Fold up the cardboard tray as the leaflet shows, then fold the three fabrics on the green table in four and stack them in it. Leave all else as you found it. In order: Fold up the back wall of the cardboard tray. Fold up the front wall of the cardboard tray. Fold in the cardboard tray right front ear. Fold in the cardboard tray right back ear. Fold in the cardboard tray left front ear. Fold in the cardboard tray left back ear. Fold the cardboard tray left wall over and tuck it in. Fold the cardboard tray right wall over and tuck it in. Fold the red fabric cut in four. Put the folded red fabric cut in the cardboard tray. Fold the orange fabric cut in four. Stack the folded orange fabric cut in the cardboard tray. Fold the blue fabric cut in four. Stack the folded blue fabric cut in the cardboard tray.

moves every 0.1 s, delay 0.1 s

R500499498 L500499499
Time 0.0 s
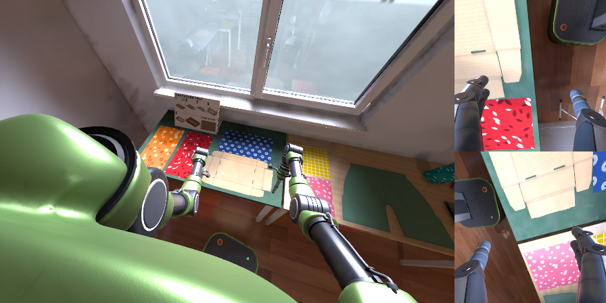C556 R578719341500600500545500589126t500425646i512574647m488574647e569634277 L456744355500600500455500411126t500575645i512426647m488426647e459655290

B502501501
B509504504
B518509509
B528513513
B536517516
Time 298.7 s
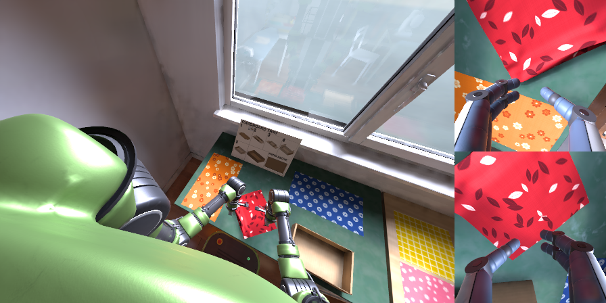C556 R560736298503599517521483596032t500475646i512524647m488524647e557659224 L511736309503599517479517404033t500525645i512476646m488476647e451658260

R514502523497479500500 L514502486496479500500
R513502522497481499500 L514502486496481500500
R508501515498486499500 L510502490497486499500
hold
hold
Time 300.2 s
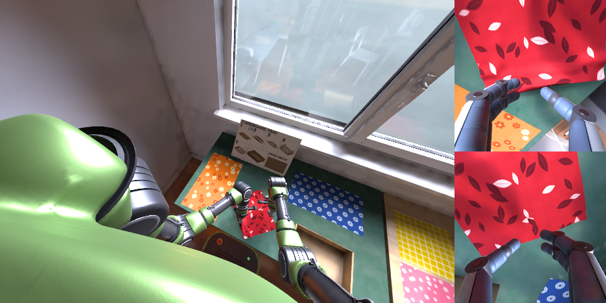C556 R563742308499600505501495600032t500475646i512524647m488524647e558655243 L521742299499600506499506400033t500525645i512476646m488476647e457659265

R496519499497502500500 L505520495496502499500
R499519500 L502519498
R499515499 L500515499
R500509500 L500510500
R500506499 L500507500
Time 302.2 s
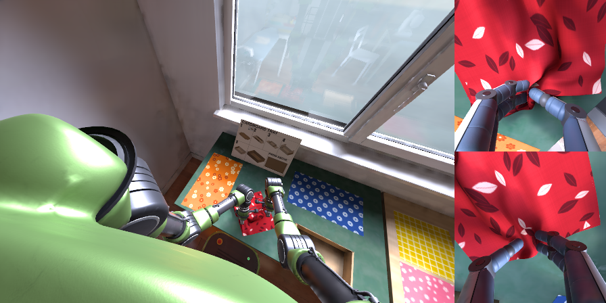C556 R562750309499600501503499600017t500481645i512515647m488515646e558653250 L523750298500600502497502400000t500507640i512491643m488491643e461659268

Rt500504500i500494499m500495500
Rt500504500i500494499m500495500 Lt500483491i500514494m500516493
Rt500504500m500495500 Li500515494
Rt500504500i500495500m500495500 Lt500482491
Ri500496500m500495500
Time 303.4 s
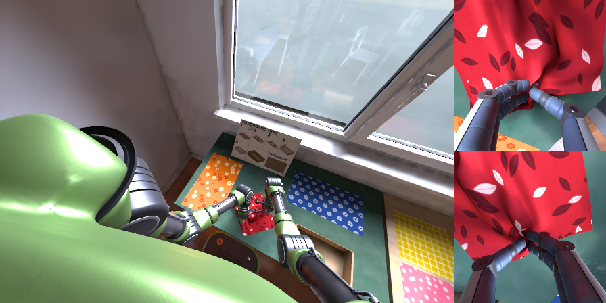C556 R562750309499600502503498600000t500485645i512503646m488502646e558653250 L523750298500600502497502400000t500507641i512491644m488491644e461659268

Rt500528485i500480488m500480488
hold
hold
hold
R500495499501500500500 L499495499501500501500
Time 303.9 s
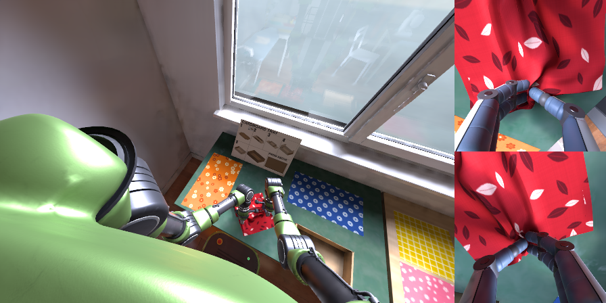C556 R562750309499600502503498600000t500488644i512501645m488500645e558653250 L523750298500600502497502400000t500507641i512492644m488491644e461659268

R500488499502500500500 L499489499502500501500
R500483499503500500500 L499483498503500501500
R500481498503500501500 L500481498503500501500
R500480498503500501500t500524486 L500480498503500501500m500518491
R500482499503500501500 L500482499
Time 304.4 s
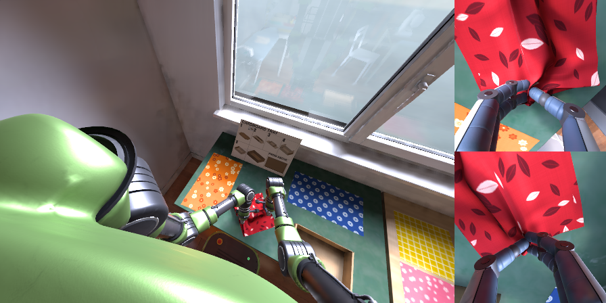C556 R562743308498600505503495600000t500489643i512500645m488500645e558655243 L523743298498600506497506400000t500507641i512491644m488491644e458659266

R500487499 L500487499502500500500
R500493499 L500493500
hold
hold
hold
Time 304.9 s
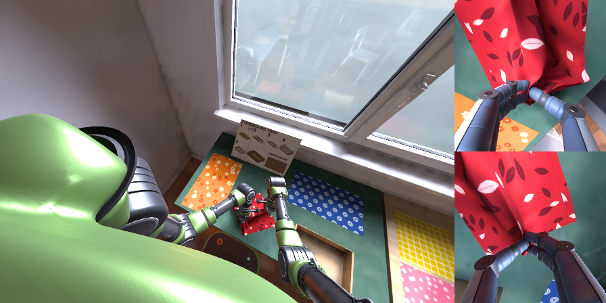C556 R562741308498600507503493600000t500489643i512500645m488500645e558655241 L523741298498600507497507400000t500507641i512491644m488491644e456659265

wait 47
R500493498504502501500 L500492499503502501500
R501485496507503502500 L500485500507503502500
R502479494510504503500 L501479500510504503500
R503477494511504503500 L501478499511504503500
R503477494511505502500 L501477500511504503500
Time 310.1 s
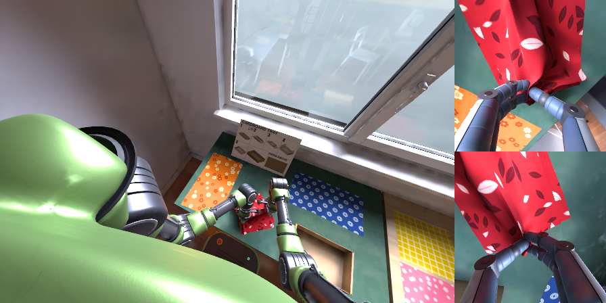C556 R562735307496599516507484598000t500489643i512500644m488500645e558657232 L523735298496599516493516402000t500507641i512491644m488491644e454659263

R502478494511505502500 L501478500511504503500
R502478494511505502500 L501478501511505502500
R502479495510504502500 L501479501510505502500
R501485496508503502500 L500485500507503501500
L500491499504501501500
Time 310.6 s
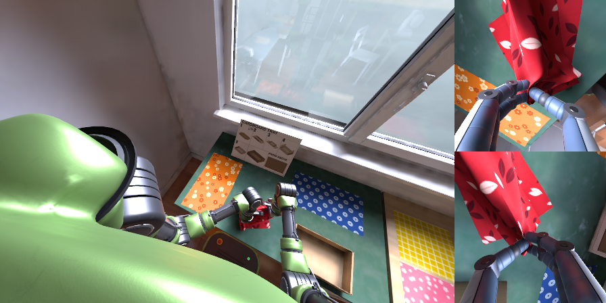C556 R563726306494595531514470594000t500489643i512500644m488500645e557659220 L524727299495595531486530406000t500507641i512491644m488491644e451659263

hold
R500499499500500500500
hold
hold
L499500499
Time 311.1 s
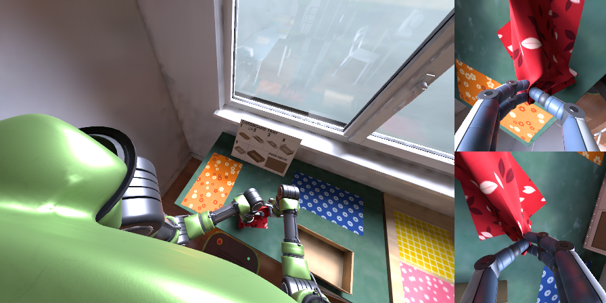C556 R563726306494595532515469594000t500489643i512500644m488500645e557659219 L524726299494595532486531406000t500507641i512491644m488491644e451659263

hold
hold
hold
hold
hold
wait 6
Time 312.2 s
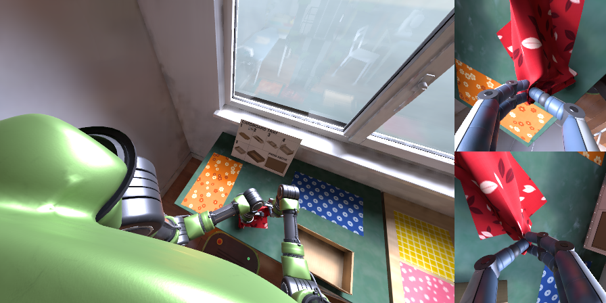C556 R563726306494595532515469594000t500489643i512500644m488500645e557659219 L524726299494595532486531406000t500507641i512491644m488491644e451659263

hold
hold
hold
hold
hold
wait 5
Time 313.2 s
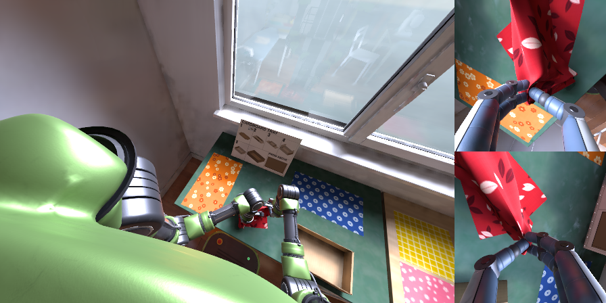C556 R563726306494595532515469594000t500489643i512500644m488500645e557659219 L524726299494595532486531406000t500507641i512491644m488491644e451659263

hold
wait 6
R499507501497498499500 L499507499497499499500
R498514503493497498500 L499514499493498499500
R497519505490496498500 L499520499490496498500
R497520505489496498500 L499521499489496498500
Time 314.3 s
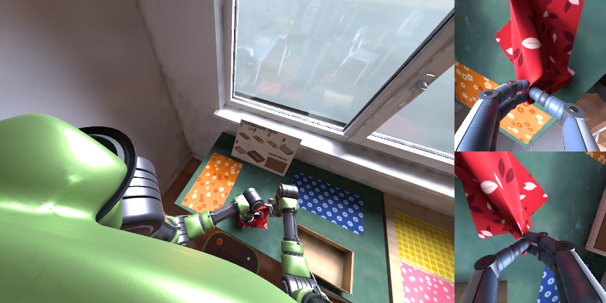C556 R563729307495596526512475596000t500489643i512500644m488500645e557658225 L524730299494596526488525404000t500507641i512491644m488491644e453659263

R497521505489495498500 L498521498489495497500
R497521504489495497500 L498521498489496497500
R497521504489495497500 L498521498490495497500
R497521504490496497500 L499521498490496497500
R498519503492497498500 L499519498492497497500
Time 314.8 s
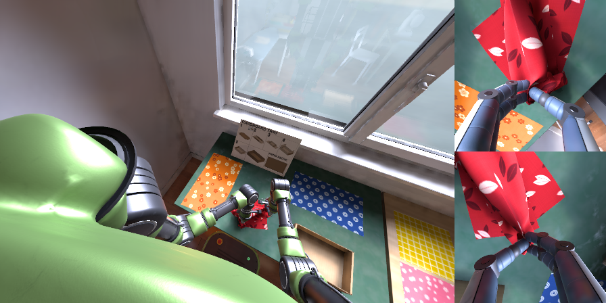C556 R562739308497599510505490599000t500490643i512500644m488500645e558656238 L523739298497599510495510401000t500507641i512492644m488491644e456659264

R499516501495499498500 L499516499
R499510499 L499510499497499499500
hold
hold
hold
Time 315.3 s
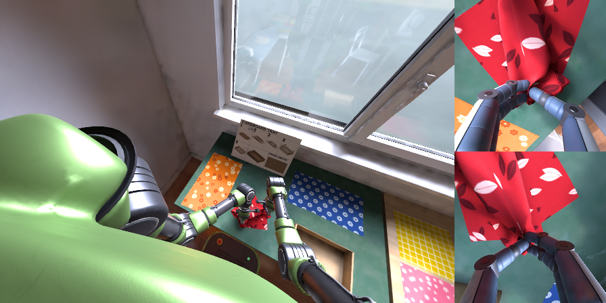C556 R562743308499600505504495600000t500490643i512500644m488500645e558655242 L523743297499600505497505400000t500507641i512492644m488491644e457659265

hold
hold
hold
hold
R500500500
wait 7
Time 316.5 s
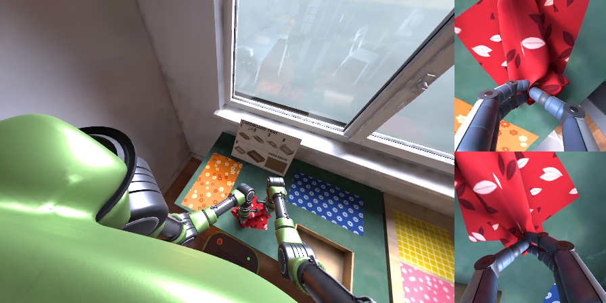C556 R562743309499600505504495600000t500490643i512500644m488500645e558655243 L523743298499600505497505400000t500507641i512492644m488491644e457659265

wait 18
Rt500522488i500484491m500483490 Lt500483490i500515493m500516492
Rt500509495i500498497m500497496 Lt500495497i500504498m500505497
Rt500493501i500516502m500516501 Lt500511503i500491502m500491501
Rt500486502i500523502m500522501 Lt500518504i500485502m500485502
Rt500483503i500524502m500524502 Lt500520505i500483503m500483503
Rt500489502i500514501m500515501 Lt500512503i500490502m500490502
Ri500505500m500506500 Lt500504501
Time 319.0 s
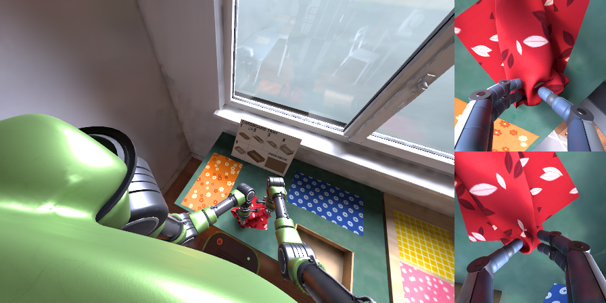C556 R562743309499600505504495600031t500475645i512524647m488523646e558655243 L523743297499600505497505400032t500525646i512476647m488476647e457659265

hold
R501498499m500499500 L499499499501501500500
R503495500501500501500 L497496499502501500500
R504491499503501501500 L495491499504501501500
R505484498507502502500 L494484498507502502500
R506479497509504502500 L494479499509503503500
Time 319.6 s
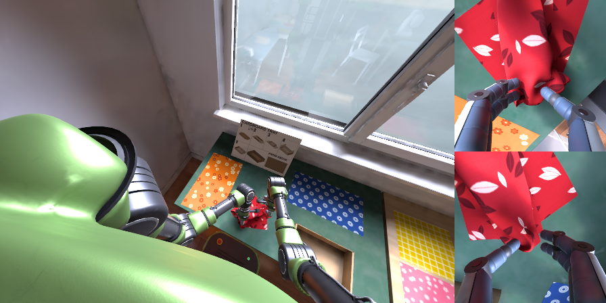C556 R563741308498600508505492600032t500475645i512524646m488524646e558656240 L522741297498600509496509400033t500526646i512476647m488476647e455659264

R507475495511506502500 L494476500511506503500
R507476492510508502500 L495477504510508502500
R508481490509511501500 L496481508508512502500
R508487488506515501500 L498487512506515501500
R508493486504518500500 L500492516504517500500
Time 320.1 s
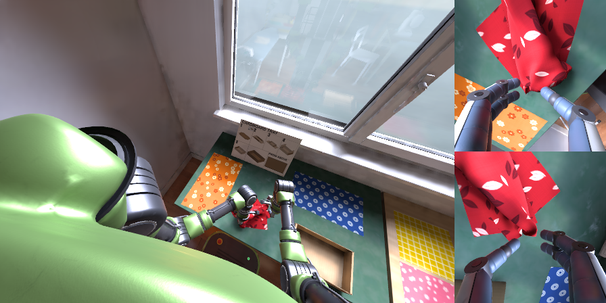C556 R566733307497598521515479597032t500475645i512524646m488524646e558658227 L520733300497598521485520403033t500526646i512476647m488476647e452659262

R507496483502519500500 L502495518503519500500
R506497482502520500500 L503496519502520500500
R505497482502520499500 L505497518502520500500
R504497482502520499500 L505497518501520500500
R502497482501520499500 L506497518501520499500
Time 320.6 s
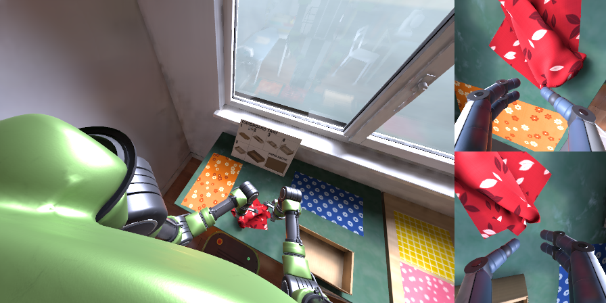C556 R569731300504597525541476588032t500475645i512524646m488524646e556659217 L521731307504597525459524412033t500526646i512476647m488476647e455659264

R502497482501520499500 L507497519501520499500
R500498482501520499500 L509498519502520499500
R498498483501520499500 L511498519502520499500
R495499483500521499500 L512499519501521500500
R492501483499521500500 L513501518499521500500
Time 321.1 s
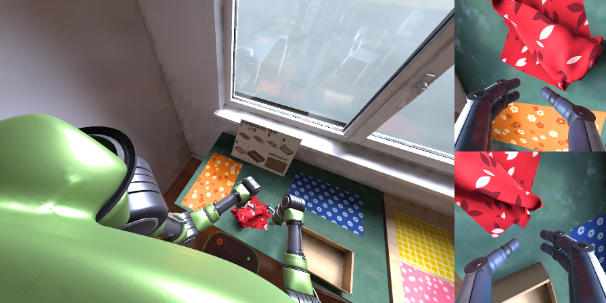C556 R569730292513596523567474570032t500475645i512524646m488524646e554659208 L526730316513596523433526430033t500526646i512476647m488476647e460659267

R489503484499522501500 L515502517498522501500
R487504485498522501500 L516504516498522501500
R485505487498522501500 L518504515498522501500
R484505487497522502500 L519505514498522501500
R483506489498522502500 L520505512498522502500
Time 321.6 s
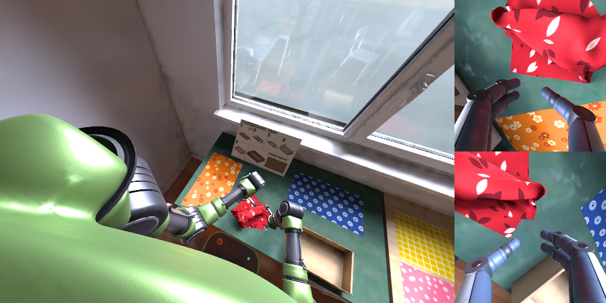C556 R565732287518597516584476548032t500475645i512524646m488524646e554658202 L532732323518597516416524452033t500526646i512476647m488476647e469658274

R482505491498522502500 L520505510498522502500
R481506492498522502500 L521505509498522502500
R481505494498522503500 L521505507498522502500
R484507496499522504500 L519507505498516503500
R490511498500521507500 L513511502496504505500
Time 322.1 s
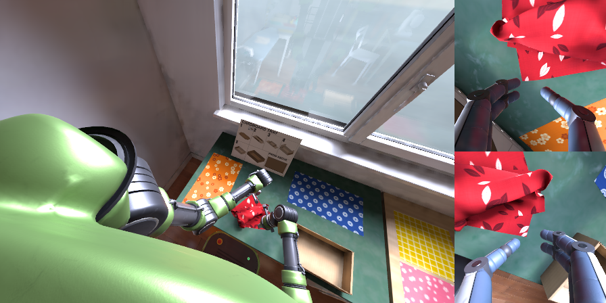C556 R557734283519598506596480520032t500475645i512524646m488524646e554657199 L541734327519598507404520480033t500526646i512476647m488476647e479655280

R496515499500519509500 L507515500494491507500
R499517500501519510500 L503517499493484508500
R500515501501516509500 L501514499494484507500
R500510501 L500509499496489505500
R500504500
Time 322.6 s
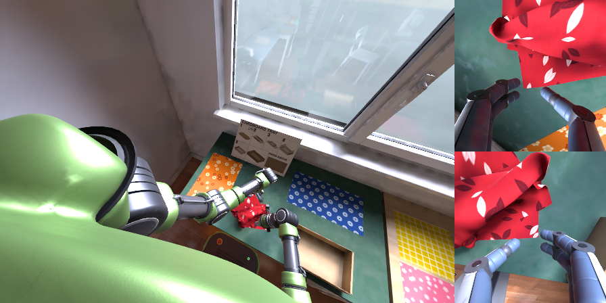C556 R555740283508600503599492493032t500475645i512524646m488524646e553657199 L544741327509600500406509468033t500526646i512476647m488476647e490650288

hold
hold
hold
R497507501500502502500 L497507496499501502500
R495515503500504504500 L496514494499502503500
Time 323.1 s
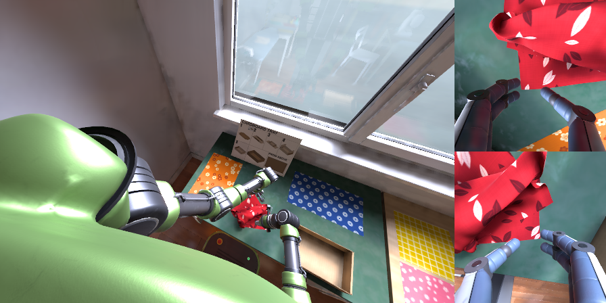C556 R555741283507600503599493491032t500475645i512524646m488524646e553657200 L544741327508600499407507465033t500526646i512476647m488476647e491650289

R496519503500504504500 L496519494499502504500
R498519502501502504500 L497518496499501503500
R499515500 L499515498
R499512499 L499512499
R499509499 L499508499
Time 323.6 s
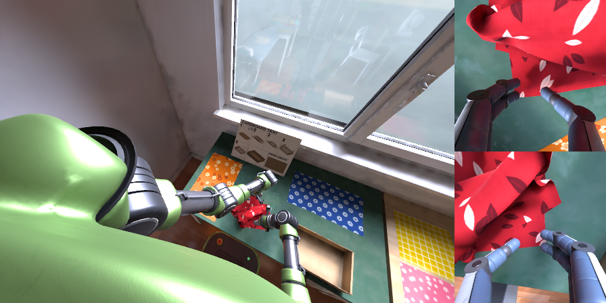C556 R554748284502600503599498487032t500475645i512524646m488524646e553658203 L542748325503600498406502466033t500526646i512476647m488476647e497646292

R499507499 L499506499
L499504499500500500500
Lt500499500
hold
hold
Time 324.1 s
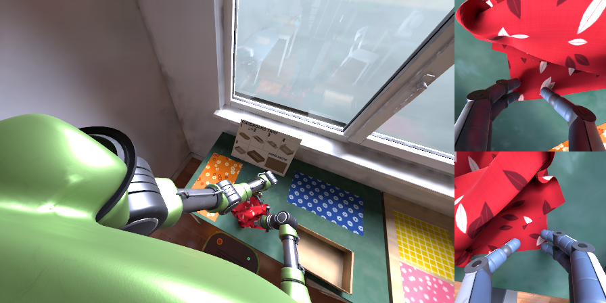C556 R554750285502600503599499487032t500475645i512524646m488524646e554658204 L543750325502600497406501466032t500525645i512476647m488476647e499645294

Rt500503500i500496500m500497500 Lt500496500i500505500m500505500
Rt500504500i500495500m500496500 Lt500495500i500506499
Li500506499m500505500
Rt500504500i500495500m500496500 Lt500496500i500506499m500505500
Rt500504500i500495500m500496500 Lt500496500i500505500m500505500
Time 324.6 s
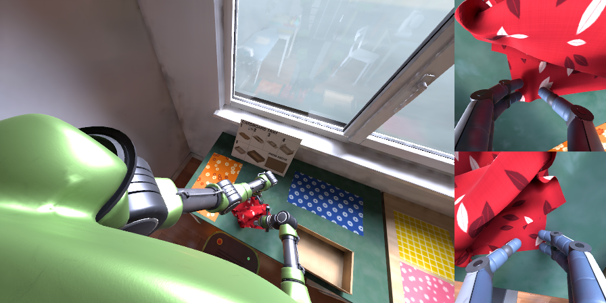C556 R554750285501600503599499487025t500478645i512519646m488520646e554658204 L543750325502600497406501466022t500521645i512483646m488481646e499645294

Rt500504500i500495500 Li500504500m500505500
Rt500504500i500495500m500497501 Lt500496500i500504500m500505500
Rt500504500i500495500m500497501 Li500505500m500504500
Rt500504500i500495500m500496500 Lt500497500m500504500
Rt500504500i500495500m500496500 Lt500497501i500504500m500504500
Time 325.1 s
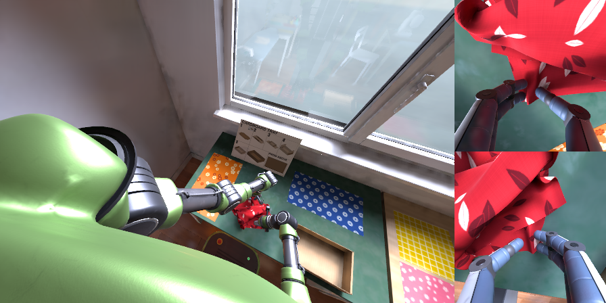C556 R554750285502600503599499487015t500482645i512512647m488515646e553658204 L543750325503600497406502466011t500516644i512489646m488488646e499645294

Rt500504500i500495500m500496500 Li500505500m500504501
Rt500504500i500495500m500496501 Lt500497501
Rt500504500i500495500m500496501 Lt500497500i500505500m500504500
Rt500504500i500495500m500496500 Lt500496500i500505500m500505500
Rt500504500i500495500m500496500 Lt500496500i500505500
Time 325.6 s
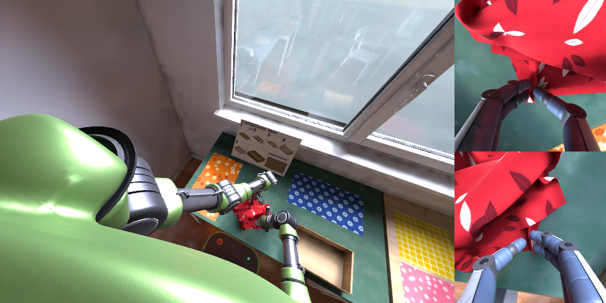C556 R554750285502600503599499487004t500486645i512505647m488509646e553658204 L543750325503600498406502466001t500512645i512494647m488493646e499645294

Rt500504500i500495500m500496500 Lt500502501i500505500m500504501
Rt500504500i500495500m500496501 L498503499i500505499m500504500
Rt500505500m500496501 Li500505499m500505500
Rt500506500m500495500 Lt500494498i500505497m500504498
Rm500495500 Lt500483492i500513493m500512494
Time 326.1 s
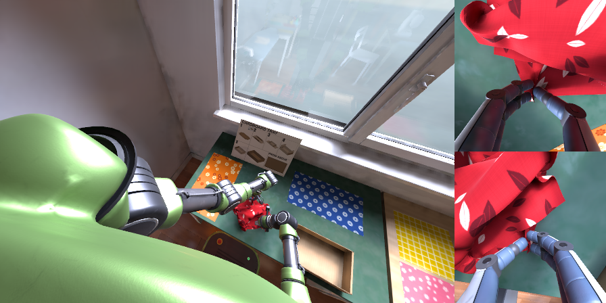C556 R554750285501600504599499487000t500488646i512503648m488504647e553658204 L543750326503600498406502466000t500513645i512497647m488497647e499645294

Rt500503499m500498500 Lt500473486i500521488m500519489
Rt500514493i500489494m500490495 Lt500471483i500523486m500522487
Rt500524486i500480489m500482490
Rt500532480i500474484m500476486 Lm500521488
Ri500475485m500478487 Lt500473484
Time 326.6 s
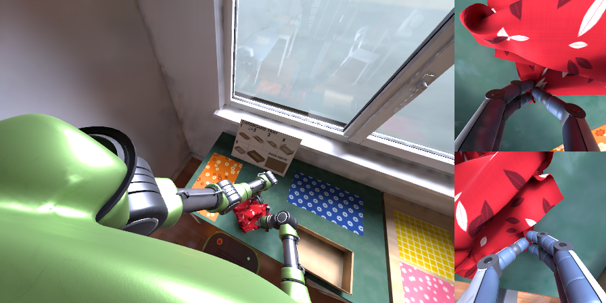C556 R554750285502600504599499487000t500491645i512501647m488501646e553658204 L543750325503600497406502466000t500511644i512497646m488498645e499645294

Rt500529482 Li500523487
hold
hold
hold
R503492498499493496500 L500492502502502497500
R506482497499487493500 L501482504504504495500
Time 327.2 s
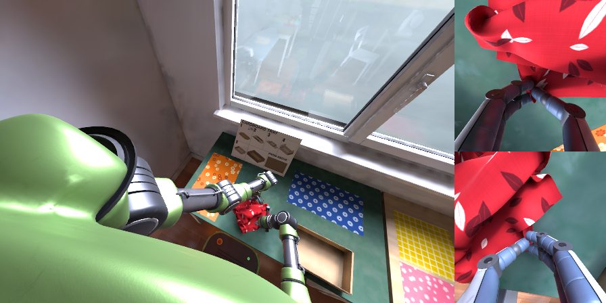C556 R554750284502600503599498488000t500491645i512501646m488501646e553658204 L543750325503600498406503467000t500510644i512497646m488499645e498645293

R508472497499481490500 L502472506505505492500
R508468496499480490500 L502468506505505492500t500474485
R509467495499479490500 L502467506505506491500
R509468496500480489500 L503467506506506491500
R510467500501486487500 L504466507506503488500
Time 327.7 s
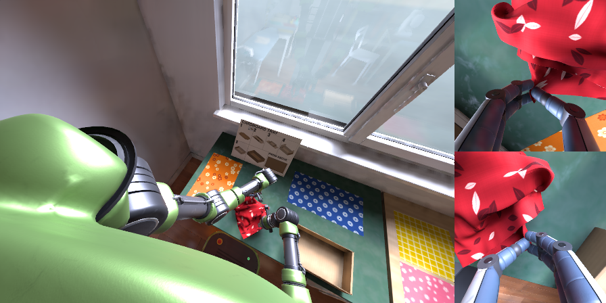C556 R559736283517598506596482519000t500491645i512500646m488501646e554658201 L545736329517598505405517476000t500510644i512497646m488499645e485653284

R510465504503492485500 L505465508506501485500
R510464506504496483500 L506464508506499483500m500519489
R510463507505498482500 L506463508506499483500
R510463507506498482500 L506463508506498483500
R510463507506499482500 L506463508506498482500
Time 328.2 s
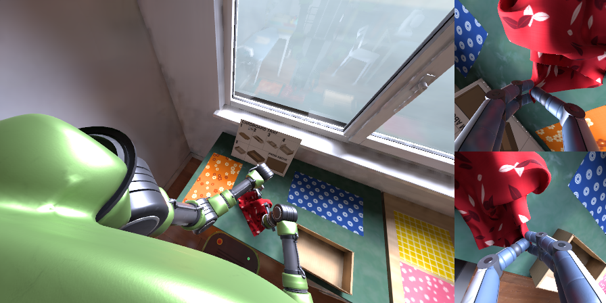C556 R564722286537592513589461523000t500491645i512500646m488501646e555657197 L548722332537592512411539477000t500510644i512497646m488499645e474657278

R510464507506498482500 L507464508507498482500
R510464507506498482500 L507464508507498482500
R511463507507498482500 L507463508507498482500
R511462506507499482500 L507461508506498482500
R512460506507499482500 L508459507507498482500
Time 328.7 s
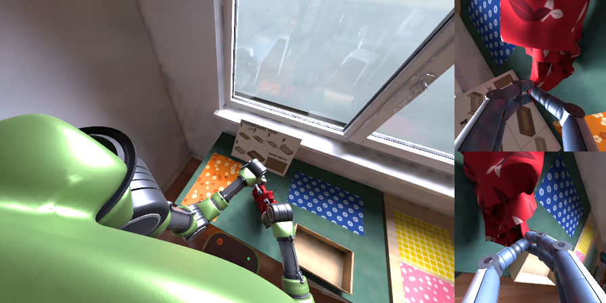C556 R569706289559578522575438520000t500491645i512500646m488501646e558656195 L551707336558578522425562479000t500509643i512497646m488499645e466658272

R512458505507498482500 L509457506507498482500
R513455505507498482500 L509456504507498482500
R513454505507498482500 L510454504507498482500
R514453505507498482500 L510453504508498482500
R514453505507498481500 L510453504508498482500
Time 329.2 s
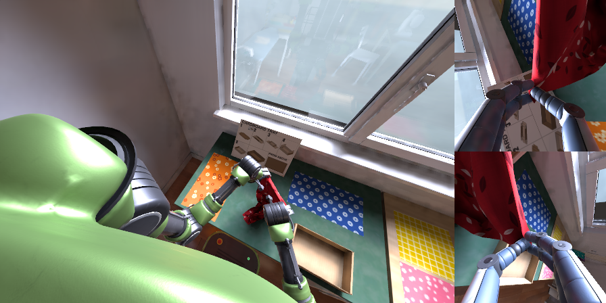C556 R576685292577556532554417514000t500491645i512499646m488501646e561656194 L557686339577556532446583485000t500509643i512497646m488499644e461659268

R513454505507498482500 L509454503508498482500
R512455504507498482500 L508455503507498482500
R510456503507498484500i500478487 L507456502507498484500
R509457502507498485500 L505457501507498485500
R507458501506498486500 L503458500506498487500
